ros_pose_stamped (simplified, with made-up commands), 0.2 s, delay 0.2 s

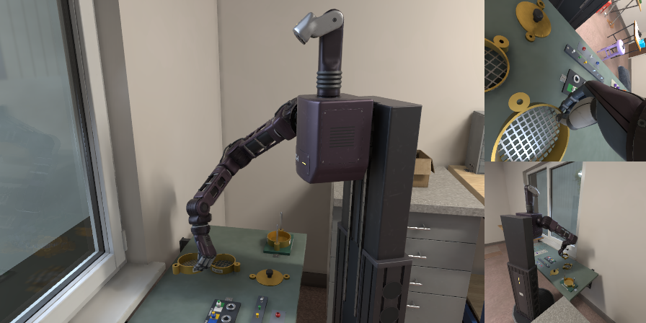R 414 -161 97, 42 -8 -90, -63 69 -35, 0, tips 14 33 104, 18 46 105, 3 43 105, -10 39 102, -23 41 92. Base. Camera 434 909 776, -15 -95 -28, -99 16 -2
pose: {position: {x: 0.4143, y: -0.1609, z: 0.0966}, orientation: {x: -0.375, y: 0.901, z: -0.120, w: 0.183}}
gripper: {position: 0.0000}
thumb: {thumb_x: 0.0138, thumb_y: 0.0335, thumb_z: 0.1042}
index: {index_x: 0.0178, index_y: 0.0459, index_z: 0.1050}
middle: {middle_x: 0.0032, middle_y: 0.0430, middle_z: 0.1050}
ring: {ring_x: -0.0104, ring_y: 0.0391, ring_z: 0.1023}
little: {little_x: -0.0234, little_y: 0.0411, little_z: 0.0918}
base: {forward: 0.0000, left: 0.0000, turn_left: 0.000}

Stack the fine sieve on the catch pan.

pose: {position: {x: 0.3855, y: -0.1747, z: 0.1109}, orientation: {x: -0.228, y: 0.949, z: -0.146, w: 0.162}}
thumb: {thumb_x: 0.0118, thumb_y: 0.0435, thumb_z: 0.1012}
index: {index_x: 0.0173, index_y: 0.0393, index_z: 0.1024}
middle: {middle_x: 0.0036, middle_y: 0.0401, middle_z: 0.1034}
ring: {ring_x: -0.0104, ring_y: 0.0397, ring_z: 0.1023}
little: {little_x: -0.0233, little_y: 0.0411, little_z: 0.0918}
base: {forward: 0.0000, left: 0.0001, turn_left: 0.000}
